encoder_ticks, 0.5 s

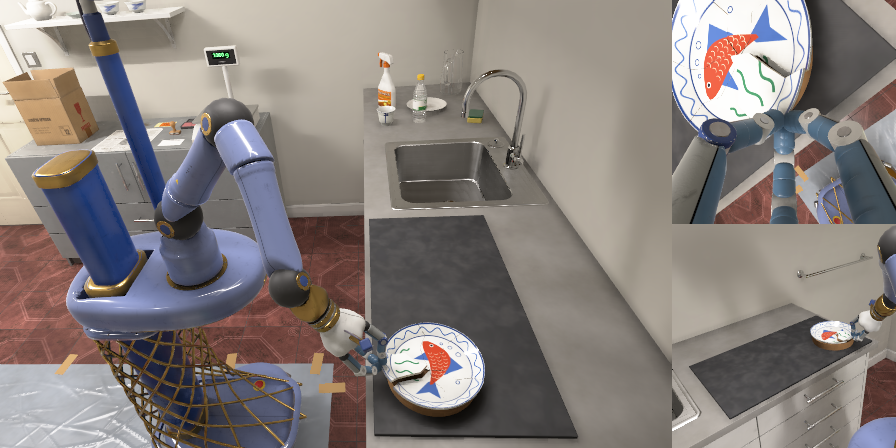R joints 16 35 -33 109 81 40 61, 528 -303 72, 58 -2 -82, -80 -22 -56, 0, tips 0 -8 146, 6 4 146, -7 4 145. Torso joints 580. Base. Camera 523 -814 767, -8 82 -57, 100 5 -7
2235,2446,1668,3291,2971,2501,2740,0,0,-8,146,6,4,146,-7,4,145,580,0,0,2048

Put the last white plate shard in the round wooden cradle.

2236,2454,1683,3302,3012,2478,2707,0,0,-2,143,-1,0,142,-1,0,142,580,0,0,2048
